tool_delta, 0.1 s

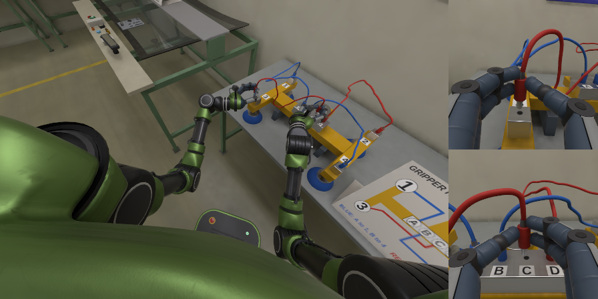R 408 477 473, 80 -1 60, 60 -7 -80, 8, tips 0 -12 143, 12 12 146, -12 13 146. L 145 476 596, 80 -10 59, 59 3 -81, 6, tips 0 10 144, 12 -12 146, -12 -15 147. Base. Camera 1485, 0 87 49, 100 0 0

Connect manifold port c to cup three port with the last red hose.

R490501522500500500492t500518491i500485493m500483492 L489502520500499501494t500472483i500523489m500527488 B500500500
